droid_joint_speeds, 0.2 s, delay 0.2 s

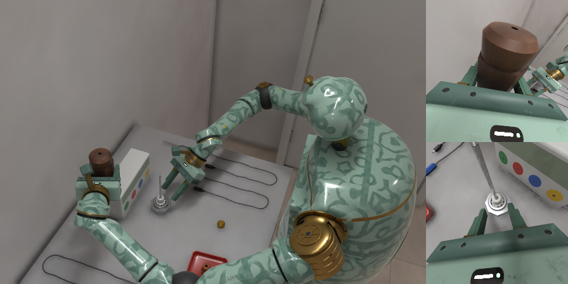R joints 72 36 -84 107 -142 54 8, 512 -25 60, 40 55 -73, 82 -58 1, 46. L joints 66 27 -38 67 -92 69 -76, 660 106 238, 35 -90 -27, -93 -36 0, 62. Torso joints 348. Base. Camera 155 862 1199, 18 -70 -69, -95 -31 6

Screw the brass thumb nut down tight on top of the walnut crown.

[0.56, -0.30, -0.51, 0.56, 0.00, 1.13, -0.09, 0.58, 0.00, 0.00, 0.00, -0.01, 0.00, 0.00, -0.01, 0.52, 0.000, 0.000, 0.000, 0.00]
